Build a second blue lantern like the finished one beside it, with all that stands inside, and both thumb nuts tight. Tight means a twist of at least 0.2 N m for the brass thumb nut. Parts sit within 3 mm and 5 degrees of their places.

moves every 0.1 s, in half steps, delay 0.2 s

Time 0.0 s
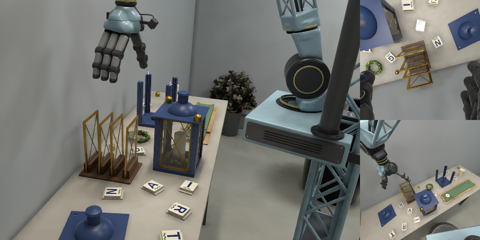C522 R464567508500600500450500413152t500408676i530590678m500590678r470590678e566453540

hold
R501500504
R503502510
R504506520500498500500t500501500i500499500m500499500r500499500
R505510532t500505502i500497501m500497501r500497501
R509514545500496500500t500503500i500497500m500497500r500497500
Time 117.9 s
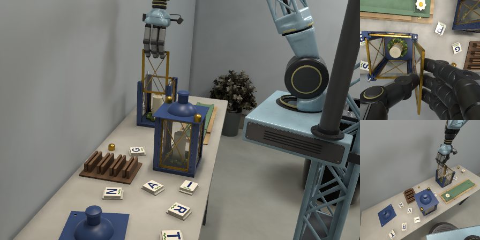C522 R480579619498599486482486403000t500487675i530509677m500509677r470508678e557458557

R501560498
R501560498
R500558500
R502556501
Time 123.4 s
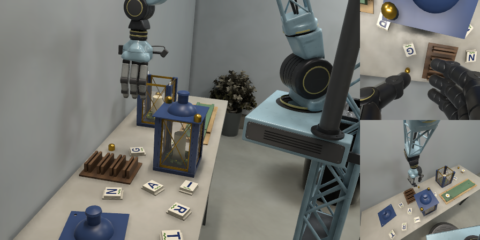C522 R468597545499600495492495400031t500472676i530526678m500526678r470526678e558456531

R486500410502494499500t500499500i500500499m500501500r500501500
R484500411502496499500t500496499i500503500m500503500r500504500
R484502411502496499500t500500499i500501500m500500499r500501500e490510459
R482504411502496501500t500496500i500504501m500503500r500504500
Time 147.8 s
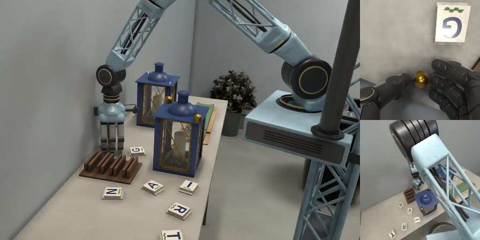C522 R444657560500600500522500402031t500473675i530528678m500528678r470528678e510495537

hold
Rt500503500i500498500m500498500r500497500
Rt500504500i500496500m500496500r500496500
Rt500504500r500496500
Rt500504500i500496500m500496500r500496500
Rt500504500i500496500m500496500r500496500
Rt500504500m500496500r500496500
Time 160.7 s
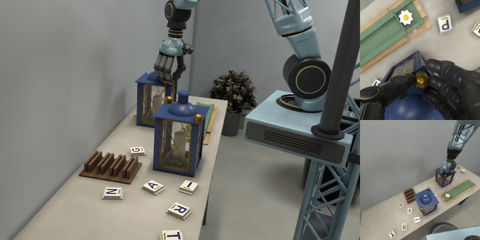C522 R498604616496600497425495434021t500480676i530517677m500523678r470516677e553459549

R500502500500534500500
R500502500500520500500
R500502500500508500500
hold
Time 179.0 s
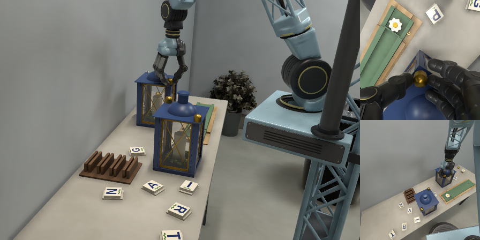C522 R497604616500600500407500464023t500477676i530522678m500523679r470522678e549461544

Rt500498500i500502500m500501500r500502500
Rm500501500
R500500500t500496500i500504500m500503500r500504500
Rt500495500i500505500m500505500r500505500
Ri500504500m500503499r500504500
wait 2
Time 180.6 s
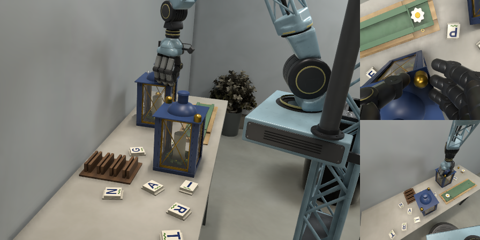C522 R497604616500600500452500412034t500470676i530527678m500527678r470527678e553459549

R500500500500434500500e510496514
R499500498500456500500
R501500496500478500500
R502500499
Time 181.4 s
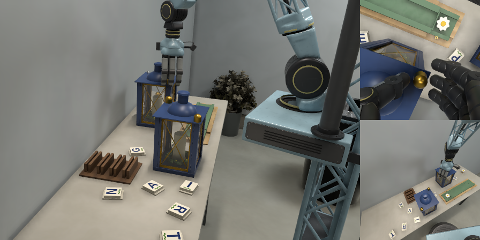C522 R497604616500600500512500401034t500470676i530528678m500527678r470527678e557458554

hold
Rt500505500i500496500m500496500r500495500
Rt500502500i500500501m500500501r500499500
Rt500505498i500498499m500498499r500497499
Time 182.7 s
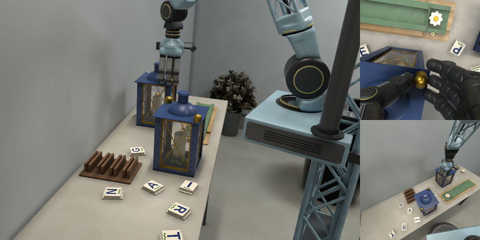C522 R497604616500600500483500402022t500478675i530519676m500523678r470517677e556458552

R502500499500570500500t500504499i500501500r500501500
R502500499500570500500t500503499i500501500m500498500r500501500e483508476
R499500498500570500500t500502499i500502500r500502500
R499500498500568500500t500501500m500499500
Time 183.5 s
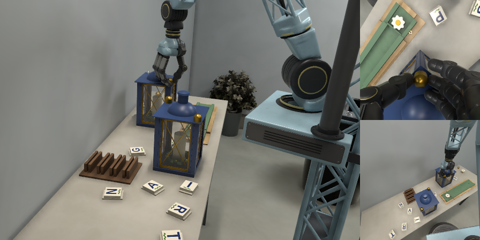C522 R497604616500600500409500459023t500477676i530521677m500523678r470520677e550461544

hold
Rt500503499
Rt500502499m500499500
Rt500501500
Rt500499500m500501500
Ri500501500r500501500
Rt500499500i500502500m500501500r500502500
Rt500498500m500502500
Rt500496500i500504500m500504500r500504500
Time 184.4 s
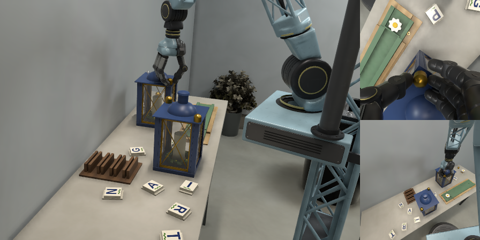C522 R497604616500600500407500464025t500476676i530523677m500524678r470521677e549461544

Rt500494500i500505500m500505500r500505500
Rm500503500
Rm500501500r500504501
Rt500499500
hold
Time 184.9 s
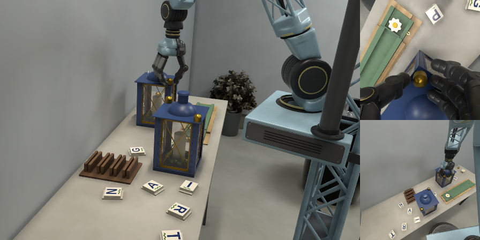C522 R497604616500600500407500464035t500470676i530527678m500528678r470526678e549461544

hold
R500500500500478500500i500500501
R500500500500454500500e507496510
R502500501500434500500
R500500500500420500500
R500498500500414500500
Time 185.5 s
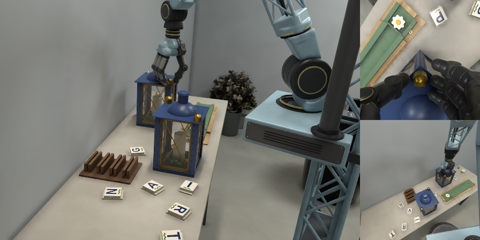C522 R497604616500600500414500449035t500470676i530528678m500528678r470527678e550460545

R500498500500412500500e518494520
R500500500500412500500
R500500500500416500500
R501500502500434500500
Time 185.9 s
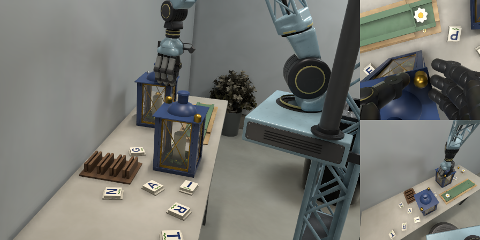C522 R497604616500600500460500408035t500470676i530528678m500528678r470527678e554459550

R500500500500456500500
R499500498500478500500
R499500498500492500500
hold
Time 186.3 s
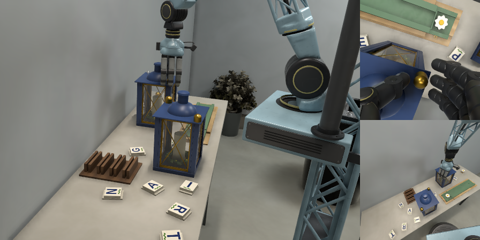C522 R497604616500600500509500400035t500470676i530528678m500528678r470527678e557458554

hold
Rt500505500i500496500m500497500r500496500
Rt500506500i500494500m500495500r500494500
Rt500506500
Ri500496500m500495500
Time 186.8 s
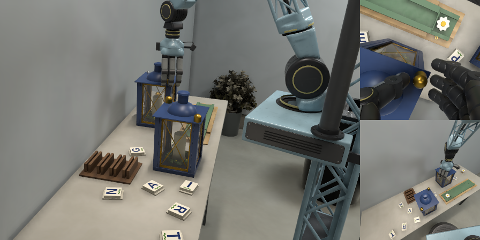C522 R497604615500600500512500401034t500471676i530527678m500528678r470527678e557458554

Rt500505498i500497499m500498499r500497499
Rt500501500i500499500m500498500r500499500
R500500500500510500500m500498500
R500500500500526500500t500501500m500497500
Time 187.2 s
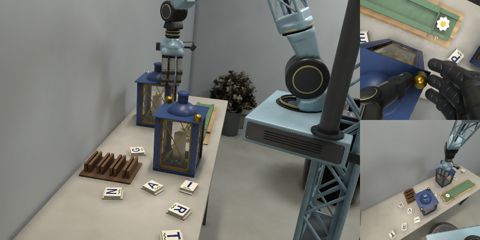C522 R497604615500600500512500401024t500476676i530521678m500523678r470521678e557458554

R500498500500544500500e489502484
R500500500500558500500m500497500
R500500500500566500500m500497500
R500500500500568500500t500502499
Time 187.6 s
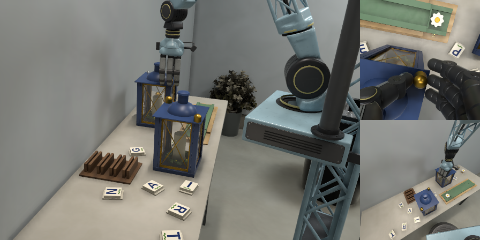C522 R497604616500600500488500401023t500476676i530521678m500522678r470521678e556458552

R500500500500568500500m500496499
R500500500500568500500e481506476
R501500502500568500500
R500500500500568500500
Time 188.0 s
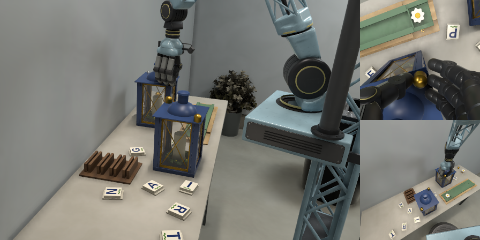C522 R497604615500600500446500416023t500476676i530521678m500522679r470521678e554459549

R502500501500562500500m500496498
R502500499500548500500m500495498
R500500500500532500500t500502499
Rt500502499
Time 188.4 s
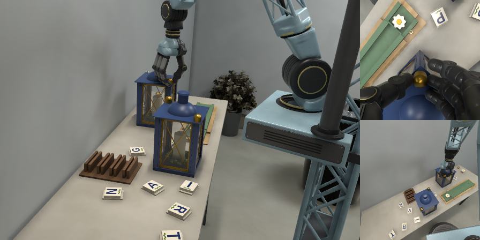C522 R497604616500600500410500455023t500476676i530521678m500522679r470521678e550460545

hold
hold
Rt500498500i500504500m500499499r500504500
Rt500495500i500506500m500503499r500507500
Rt500494500m500504499r500506500
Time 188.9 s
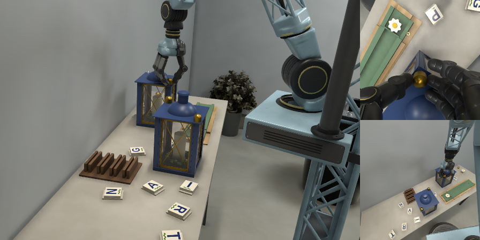C522 R497604615500600500407500464022t500476676i530521678m500522678r470521678e549461544

Rt500495500m500505499
Rm500504500
Rm500503501
hold
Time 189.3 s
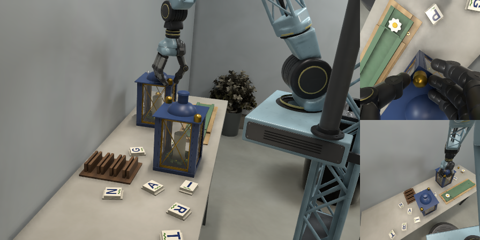C522 R497604616500600500407500464032t500471676i530527678m500526677r470527678e549461544

hold
R500500500500478500500
R500500500500454500500e507498508
R500500500500434500500
R502500499500420500500
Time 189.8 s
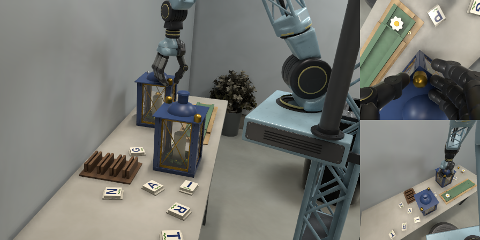C522 R497604616500600500411500454035t500470676i530527678m500528678r470527678e550460544

R502498501500414500500
R501498502500412500500
R498500501500412500500e516494518
R499500498500416500500
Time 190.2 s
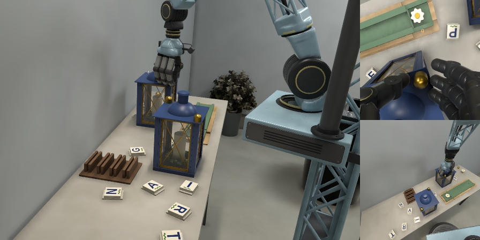C522 R497604616500600500452500412035t500470676i530527678m500528678r470527678e553459549

R499500498500434500500
R501500502500456500500
R500500500500478500500
R500500500500492500500
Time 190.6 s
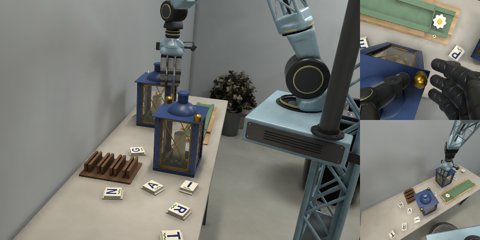C522 R497604615500600500506500400035t500470676i530527678m500528678r470527678e557458553

hold
hold
Rt500501500i500497500m500498500r500497500
Rt500505500i500494500m500495500r500494500
Rm500495500
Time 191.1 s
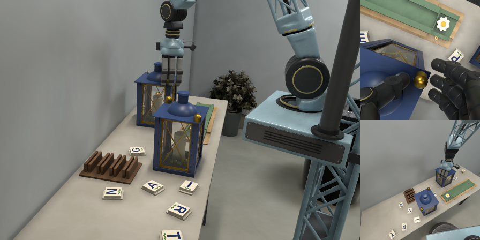C522 R497604616500600500513500401035t500470676i530527678m500528678r470527678e557458554

Ri500495500m500495500r500495500
Rt500505500m500496500
Rt500504499i500497499m500498499r500497499
R500500500t500509497i500495498m500495498r500495498
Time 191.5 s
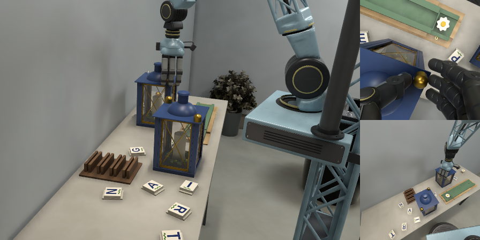C522 R497604616500600500512500401027t500474676i530522678m500524678r470522678e557458554

hold
R500500500500502500500t500508498i500495499m500493499r500495499
R499502498500506500500t500507498
R499504498500512500500m500493498
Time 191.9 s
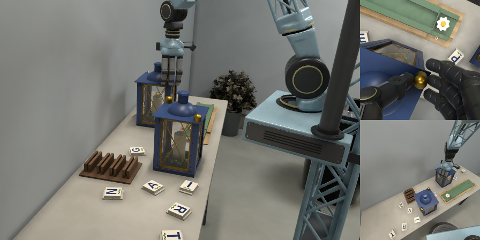C522 R497604616500600500512500401022t500478675i530517677m500523678r470517677e557458554

R499504498500520500500t500506498m500494498
R499504498500526500500t500504499i500501500m500495499r500501500
R501502498500536500500t500502499m500496499
R502502499500546500500t500501500i500502501r500502501e487504483
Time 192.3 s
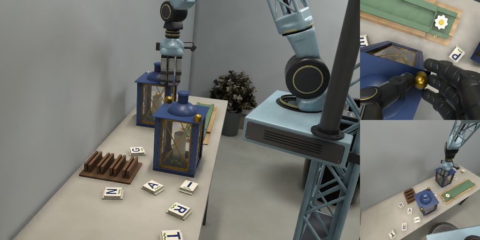C522 R497605616500600500503500400021t500478675i530514677m500523678r470514677e556458554

R501502498500554500500t500501500i500502501r500502501
R499502498500556500500
R500502500500556500500
R502502499500556500500m500498499
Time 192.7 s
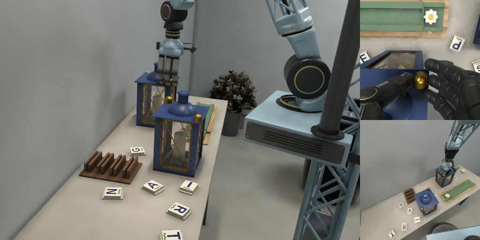C522 R497605616500600500471500404022t500477675i530516677m500522678r470516677e554459551

R500502500500556500500t500501500
R500502500500556500500r500501500e482508480
R500502500500556500500
R500502500500554500500m500497500
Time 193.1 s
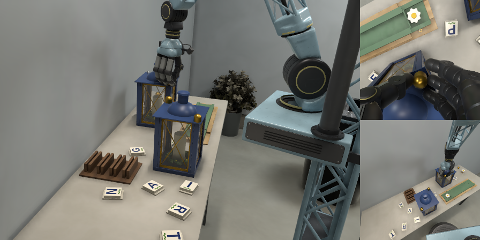C522 R497605615500600500435500424022t500477675i530517678m500522678r470517678e552459548

R500502500500548500500
R500502500500540500500
R500502500500524500500t500502499
hold
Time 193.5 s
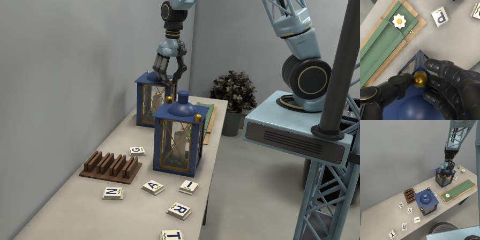C522 R497605616500600500411500455022t500477676i530517678m500522678r470517678e549461544

Ri500501500
Rt500502500
Rt500503499
R502500499i500499500r500499500
R502498499i500499500
R502496499
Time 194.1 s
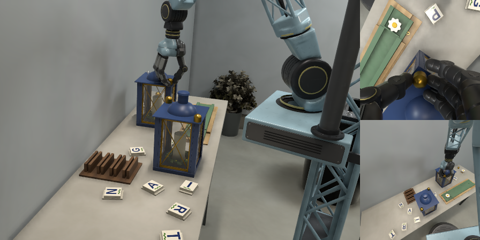C522 R497605615500600500406500465022t500476676i530517678m500522678r470517678e549461543

R501496502
R501496502
Rt500502500i500501500r500501500
R500498500t500501500
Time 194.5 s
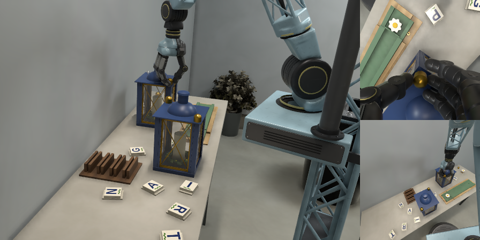C522 R497604616500600500407500464023t500477675i530516678m500523679r470517678e549461543

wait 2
R500500500m500497499
R500502500t500501500m500498499
Rt500501500m500499500
Rt500499500m500501500
Ri500501500r500501500
Rt500499500i500502500m500501500r500502500
Rt500498500m500502500
Rt500496500i500504500m500504500r500504500
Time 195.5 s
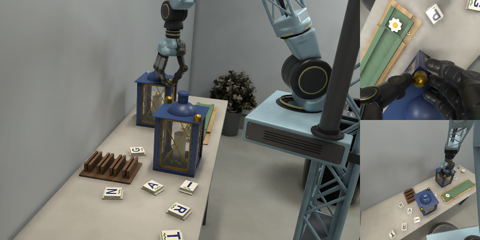C522 R497604616500600500407500464025t500476676i530518678m500524679r470519678e549461543

Rt500494500i500508500m500505500r500508500
Rt500496500i500508500m500503499
hold
hold
hold
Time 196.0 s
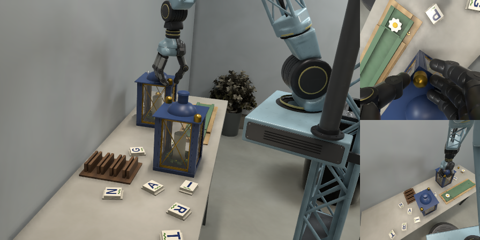C522 R497604615500600500407500464034t500471676i530526678m500528679r470525678e549461543

Rr500501500
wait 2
R500500500500476500500
R500500500500450500500e508496512
R501498502500430500500
R500500500500416500500
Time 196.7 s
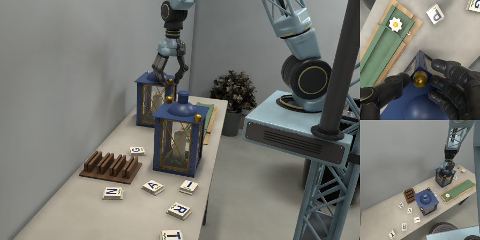C522 R497604615500600500407500463034t500471676i530527678m500528678r470527678e550461544

R500500500500408500500
R500500500500406500500e519494524
R500498500500408500500
R500500500500412500500
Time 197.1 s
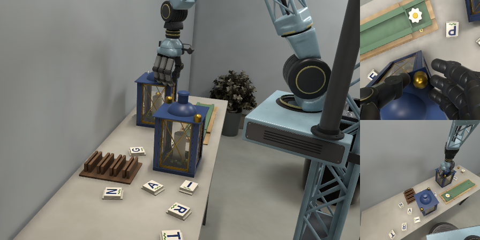C522 R497604616500600500449500414034t500471676i530527678m500528678r470527678e554459549

R501500502500430500500
R500500500500454500500
R499498498500478500500
hold
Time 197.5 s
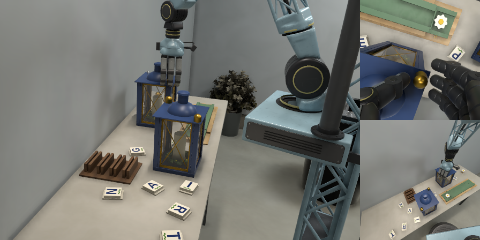C522 R497604616500600500509500400034t500471676i530527678m500528678r470527678e557458554

R500500500
hold
hold
hold
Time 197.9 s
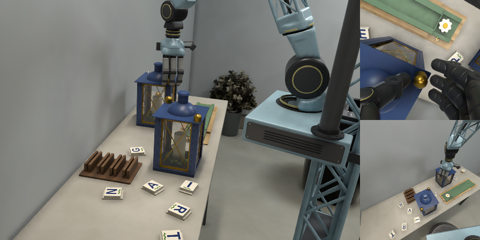C522 R497604616500600500519500402034t500471676i530527678m500528678r470527678e558458555

Rt500504500i500497500m500497500r500497500
Rt500505500i500496500m500495500r500496500
Rt500505500
Rt500504500i500496500m500495500r500496500
Rt500503499i500499500m500499500r500499500
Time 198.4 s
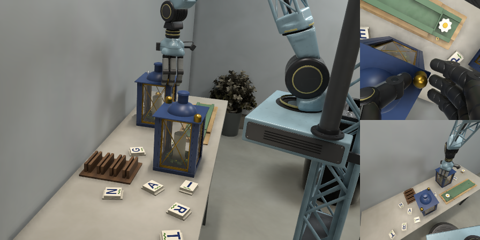C522 R497604616500600500519500402028t500474676i530525678m500525678r470525678e558458555

Rt500509497i500496499m500496499r500496499
Rt500514494i500494498m500493497r500494498
Rt500515494m500492497
R501500498500506500500t500513496i500495499m500491498r500495499
R501500498500520500500t500511497i500498500m500491498r500498500
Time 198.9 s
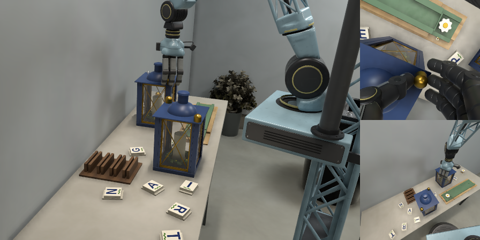C522 R497604616500600500519500402022t500478675i530519677m500523678r470519677e558458555

R501500498500540500500t500510497e487504485
R501500498500562500500t500508497i500501500m500493498r500501500
R501500496500574500500t500505498i500502500m500494498r500502500
R501500498500580500500t500503499i500503501m500495499r500503501
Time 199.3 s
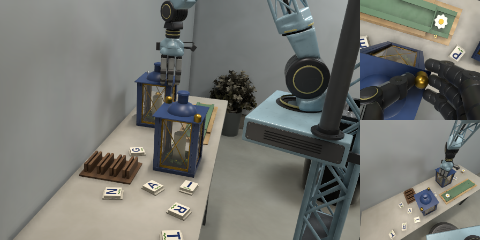C522 R497604616500600500498500400021t500479675i530516676m500523678r470516676e557458553

R499500498500580500500t500502499i500503501m500496499r500503501e479506477
R499500498500580500500m500495498
R499500498500580500500t500504499m500494499
R500500500500580500500t500506498i500499500r500499500
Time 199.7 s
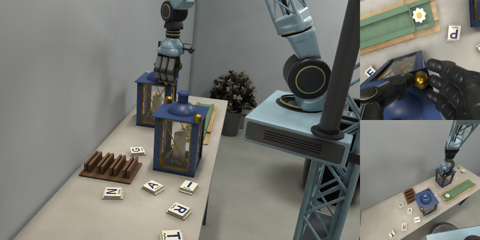C522 R497604616500600500443500418022t500478675i530519677m500523678r470519677e553459549

R500500500500570500500t500507498m500495499e478510475
R500500500500552500500m500494498
R500500500500532500500
R500500500500514500500t500505498m500495498
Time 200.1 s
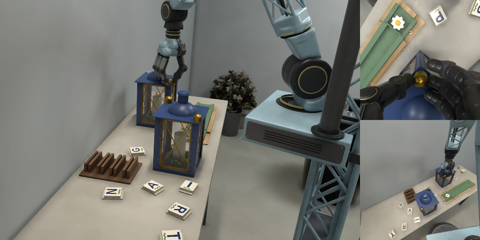C522 R497604616500600500408500460021t500478675i530519677m500522678r470519677e549461544

Rt500504499i500501500m500496499r500501500
Rt500503499
hold
Rt500502499m500498499
Rt500501500i500499500m500499500r500499500
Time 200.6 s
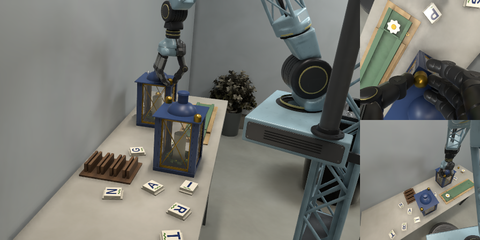C522 R497604616500600500405500469022t500478675i530519677m500523678r470519677e548461543

Rt500499500i500499500m500501500r500499500
Ri500501500r500501500
Rt500499500m500501500
Rt500499500i500503500m500502500r500503500
Rt500495500i500505500m500505500r500505500
Rt500493500i500506501m500504500r500506501
Rt500494500i500506501m500502500r500505501
Rt500497500r500504501
hold
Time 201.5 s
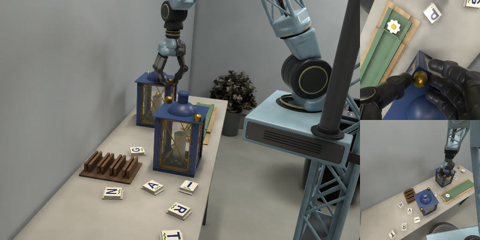C522 R497604615500600500405500469031t500473676i530523677m500527678r470523677e548461543

hold
R500500500500476500500
R500500500500448500500
R500500500500426500500
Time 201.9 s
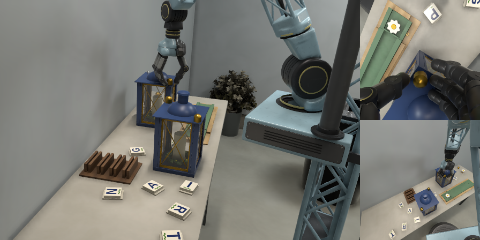C522 R497604615500600500405500467034t500470676i530527678m500528678r470527678e548461543

R500500500500412500500e519494524
R500500500500406500500
R500500500500408500500
R501498502500408500500
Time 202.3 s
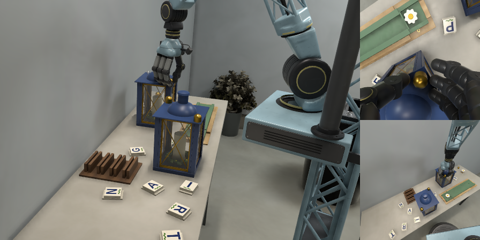C522 R497605615500600500439500421034t500470676i530527678m500527678r470527678e552460547

R500498500500410500500e516494520
R500498500500428500500
R499498498500450500500
R502498501500472500500
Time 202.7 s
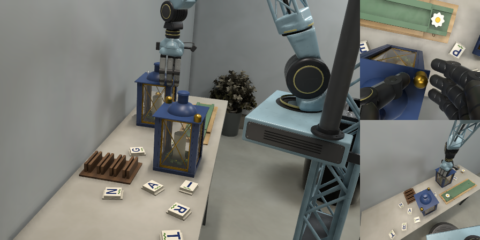C522 R497604616500600500502500400034t500470676i530527678m500527678r470527678e556458553

hold
R500500500
hold
Rt500501500m500498500r500499500
